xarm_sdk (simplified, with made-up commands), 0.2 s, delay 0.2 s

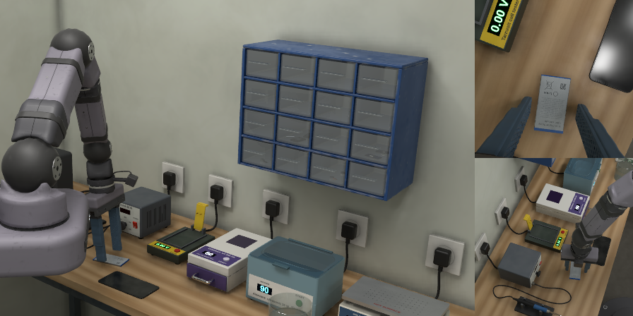R 194 349 27, 9 -6 -99, -53 -85 1, 63. Camera 223 -1215 772, 18 94 -30, 98 -17 4
arm.set_servo_cartesian([193.8, 349.1, 27.1, 179.6, -6.1, -31.9])
arm.set_gripper_position(418)

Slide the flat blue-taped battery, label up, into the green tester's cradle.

arm.set_servo_cartesian([195.5, 351.7, 14.8, 179.6, -6.1, -31.8])
arm.set_gripper_position(272)
